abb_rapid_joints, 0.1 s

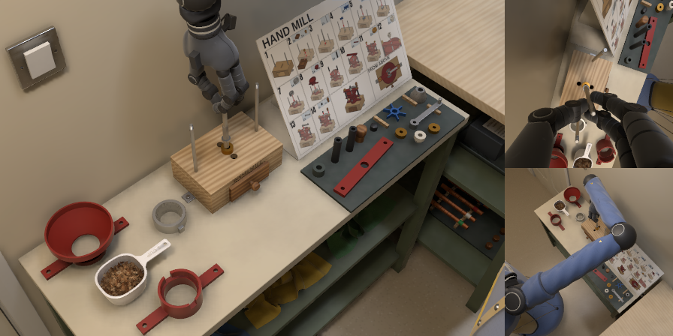R joints 114 29 -121 99 -74 21 -23, 772 -184 233, -10 -6 -99, -99 3 10, 0, tips 0 -11 176, 15 11 179, -15 3 175. Torso joints 698. Base. Camera 243 515 1095, 34 -53 -78, -84 -55 0
MoveAbsJ [113.6,29.0,-120.9,98.9,-73.9,20.9,-23.0], vmax, fine, tool0;
g_MoveTo 0.0;
Set_thumb [0.0,-10.7,176.1];
Set_index [15.2,11.1,179.0];
Set_middle [-15.2,2.7,174.6];
Set_torso [697.6];
Set_base [0.0,0.0,0.0];

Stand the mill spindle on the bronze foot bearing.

MoveAbsJ [113.5,29.1,-120.9,99.0,-73.9,20.7,-22.9], vmax, fine, tool0;
g_MoveTo 0.1;
Set_thumb [0.0,0.7,170.8];
Set_index [15.2,-7.9,170.0];
Set_middle [-15.2,0.9,173.7];
